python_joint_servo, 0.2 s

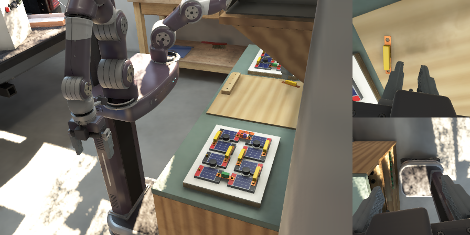R joints 80 -8 31 127 1 31 -1, 102 -422 158, 0 1 -100, -99 -17 0, 94. L joints 23 51 17 57 0 49 -50, 567 401 87, 9 4 -99, -46 -89 -8, 26. Torso joints 726. Base. Camera 681 -1010 782, -37 75 -56, 91 40 -7
right.servo_j([1.403, -0.138, 0.544, 2.210, 0.011, 0.535, -0.014])
right.gripper.move(0.094)
left.servo_j([0.397, 0.891, 0.297, 0.992, 0.002, 0.859, -0.876])
left.gripper.move(0.026)
torso.move(0.726)
base.move(0.000, 0.000, 0.000)

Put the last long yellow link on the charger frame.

right.servo_j([1.402, -0.138, 0.545, 2.210, 0.009, 0.533, -0.010])
left.servo_j([0.457, 1.012, 0.235, 0.866, -0.001, 0.907, -0.850])
